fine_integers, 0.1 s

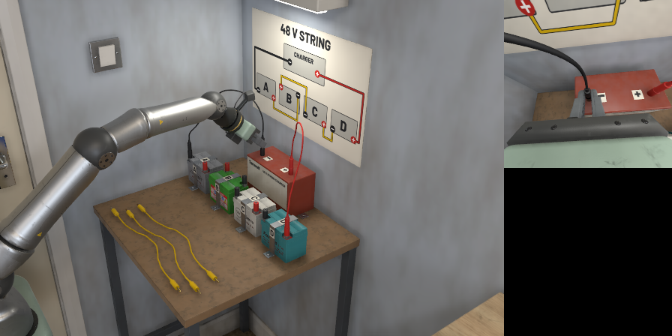R 842 68 971, 71 1 -70, 1 -100 -1, 11. Camera -4 -1161 1722, 48 73 -49, 83 -56 -1
84174,6799,97124,-28874,-11,-12047,1106

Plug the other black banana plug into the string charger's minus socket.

84184,6807,96334,-28996,-4,-11897,0
